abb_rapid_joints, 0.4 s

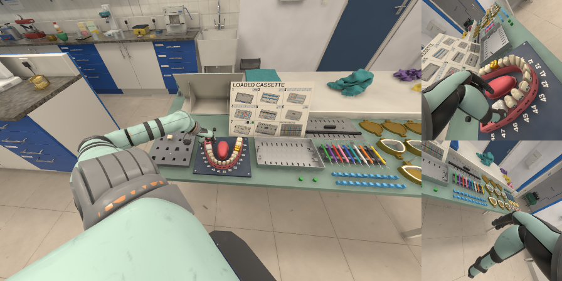R joints 36 -13 18 131 59 -165 57, 439 -224 1041, 0 0 -100, 100 0 0, 81, tips 13 -10 103, 18 89 104, 3 90 105. L joints -20 63 11 107 91 -57 -6, 343 467 874, 0 0 -100, -93 36 0, 24, tips 13 -14 104, 13 -65 105, 6 -36 62. Torso joints 300. Base. Head 52 45. Camera 78 66 1428, 39 55 -74, 78 -62 -5
T_ROB_R: MoveAbsJ [35.9,-12.7,18.4,130.6,59.3,-164.8,56.8], vmax, fine, tool0;
T_ROB_R: g_MoveTo 80.6;
T_ROB_R: Set_thumb [12.6,-10.3,103.3];
T_ROB_R: Set_index [17.8,89.0,104.3];
T_ROB_R: Set_middle [3.4,89.6,105.3];
T_ROB_L: MoveAbsJ [-20.0,63.1,10.7,107.4,91.3,-57.3,-6.5], vmax, fine, tool0;
T_ROB_L: g_MoveTo 24.2;
T_ROB_L: Set_thumb [12.7,-13.8,104.4];
T_ROB_L: Set_index [12.5,-65.0,105.2];
T_ROB_L: Set_middle [5.6,-36.2,61.8];
Set_torso [300.0];
Set_base [0.0,0.0,0.0];
Set_head [51.5,44.9];

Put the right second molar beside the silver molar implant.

T_ROB_R: MoveAbsJ [35.9,-12.6,18.4,130.6,59.2,-164.7,56.8], vmax, fine, tool0;
T_ROB_L: MoveAbsJ [-20.8,63.9,13.7,103.9,83.2,-55.6,9.6], vmax, fine, tool0;
T_ROB_L: g_MoveTo 26.4;
T_ROB_L: Set_thumb [12.8,-12.2,104.4];
T_ROB_L: Set_index [12.5,-66.4,105.2];
T_ROB_L: Set_middle [5.6,-36.5,61.4];
Set_base [-0.1,0.0,0.0];
